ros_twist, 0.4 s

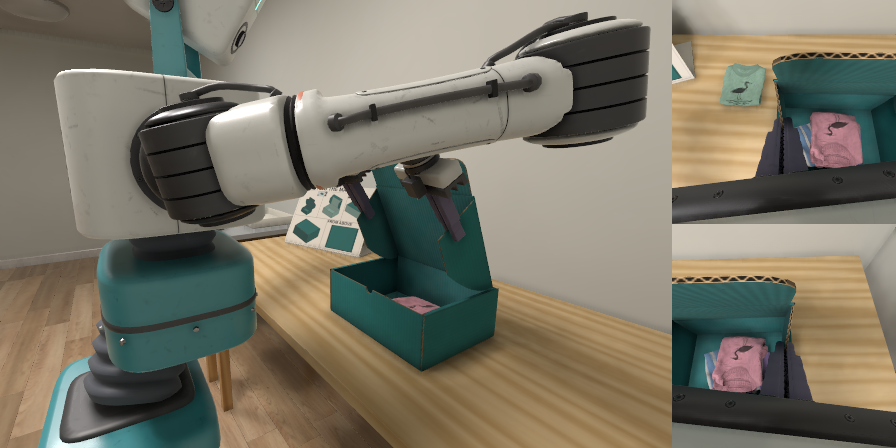R 528 -127 254, 58 -2 -81, -13 -99 -7, 2. L 521 146 255, 58 5 -81, 18 -98 7, 2. Base. Camera -19 -558 405, 52 83 -20, 85 -53 0

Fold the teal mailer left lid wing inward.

right_twist: {linear: {x: -0.050, y: -0.006, z: -0.056}, angular: {x: -0.03, y: -0.39, z: 0.06}}
right_gripper: {position: 0.004}
left_twist: {linear: {x: -0.050, y: 0.003, z: -0.054}, angular: {x: 0.04, y: -0.37, z: -0.05}}
left_gripper: {position: 0.004}
cmd_vel: {linear: {x: 0.000, y: 0.000}, angular: {z: 0.000}}
